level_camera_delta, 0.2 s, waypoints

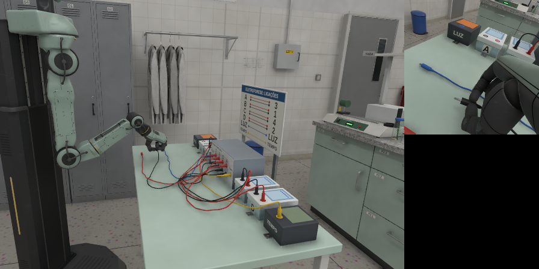R -241 485 1459, -10 94 33, 92 -3 38, 0, tips 22 42 128, 25 66 130, 8 54 77, -13 51 69. Base. Camera 528, 1 25 97, 100 -3 0

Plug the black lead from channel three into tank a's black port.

R540430520495479470501t501508497i501493496m500500499r500501499 B500500500
